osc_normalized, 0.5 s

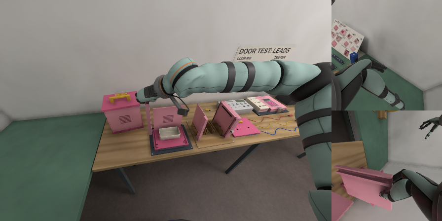R 516 -9 279, 70 1 -71, -1 100 0, 0, tips 13 34 104, 20 46 106, 6 45 105. L 363 441 410, 73 47 -50, 66 -67 33, 81, tips 13 10 103, 18 -89 104, 3 -89 105. Base. Head -10 32. Camera 171 -15 530, 73 -15 -66, -17 -98 3

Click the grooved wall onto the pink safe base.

[0.001, -0.005, -0.532, 0.000, 0.000, 0.000, 0.99, 0.000, 0.000, 0.000, 0.000, 0.000, 0.000, 0.000, 0.000, 0.000, 0.001, -0.002, 0.001, 0.000, 0.000, 0.000, -1.00, 0.000, 0.000, 0.000, 0.000, 0.000, 0.000, 0.000, 0.000, 0.000, 0.000, 0.000, 0.000, 0.000, 0.000]
